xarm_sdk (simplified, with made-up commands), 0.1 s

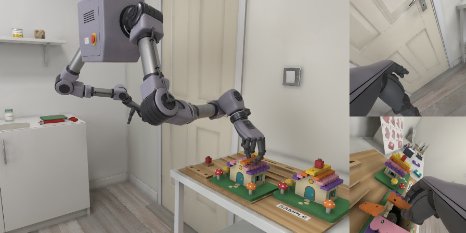R 300 -522 918, -1 -1 -100, -6 -100 1, 17, tips 15 33 124, 22 64 125, 5 65 126, -12 43 56, -28 40 51. L 329 387 892, 0 1 -100, -100 0 0, 96, tips 15 12 123, 26 -105 124, 5 -106 125, -16 -106 122, -40 -102 103. Base. Camera -470 -1089 1237, 59 79 -18, 80 -60 1
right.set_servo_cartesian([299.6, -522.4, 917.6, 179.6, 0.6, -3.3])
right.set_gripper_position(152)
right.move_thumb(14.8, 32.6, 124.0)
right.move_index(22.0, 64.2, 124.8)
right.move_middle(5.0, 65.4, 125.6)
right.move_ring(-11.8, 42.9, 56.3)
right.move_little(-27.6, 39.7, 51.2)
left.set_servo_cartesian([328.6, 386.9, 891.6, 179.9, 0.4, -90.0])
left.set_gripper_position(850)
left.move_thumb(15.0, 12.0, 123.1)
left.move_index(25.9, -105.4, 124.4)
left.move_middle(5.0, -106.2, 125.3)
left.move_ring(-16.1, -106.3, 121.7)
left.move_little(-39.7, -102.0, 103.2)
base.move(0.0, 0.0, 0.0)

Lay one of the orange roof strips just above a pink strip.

right.set_servo_cartesian([299.5, -522.2, 914.0, 179.6, 0.6, -3.3])
right.set_gripper_position(22)
right.move_thumb(15.7, 39.4, 122.1)
right.move_index(22.1, 60.2, 124.0)
right.move_middle(5.0, 62.4, 124.6)
right.move_ring(-11.7, 43.0, 56.3)
right.move_little(-27.2, 38.9, 51.8)
left.set_servo_cartesian([328.7, 386.6, 891.6, 179.9, 0.4, -90.0])
base.move(0.1, -0.1, 0.0)
